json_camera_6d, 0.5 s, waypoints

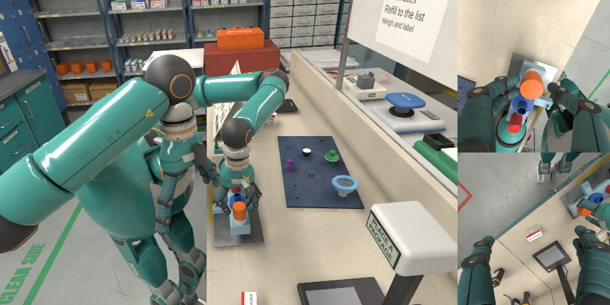R -74 91 544, 4 84 54, 51 -48 71, 126, tips 0 -75 146, 12 74 147, -12 74 147. L 26 150 786, 4 83 56, -94 22 -26, 44, tips 0 31 145, 12 -30 146, -12 -30 146. Base. Camera 694, -5 -84 -54
{"right": {"position": [-0.074, 0.091, 0.544], "rotation": [-0.857, -0.248, 0.451, 0.513, -0.484, 0.709], "gripper": 0.126, "thumb": [0.000, -0.075, 0.146], "index": [0.012, 0.074, 0.147], "middle": [-0.012, 0.074, 0.147]}, "left": {"position": [0.026, 0.150, 0.786], "rotation": [0.343, 0.511, -0.788, -0.939, 0.222, -0.264], "gripper": 0.044, "thumb": [0.000, 0.031, 0.145], "index": [0.012, -0.030, 0.146], "middle": [-0.012, -0.030, 0.146]}, "base": [0.000, 0.000, 0.000]}

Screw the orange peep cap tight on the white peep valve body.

{"right": {"position": [-0.074, 0.092, 0.545], "rotation": [-0.857, -0.248, 0.451, 0.513, -0.485, 0.709], "gripper": 0.126, "thumb": [0.000, -0.075, 0.146], "index": [0.012, 0.074, 0.147], "middle": [-0.012, 0.074, 0.147]}, "left": {"position": [0.028, 0.151, 0.785], "rotation": [0.994, 0.036, -0.107, -0.109, 0.544, -0.832], "gripper": 0.044, "thumb": [0.000, 0.032, 0.145], "index": [0.012, -0.030, 0.146], "middle": [-0.012, -0.030, 0.146]}, "base": [0.000, 0.000, 0.000]}
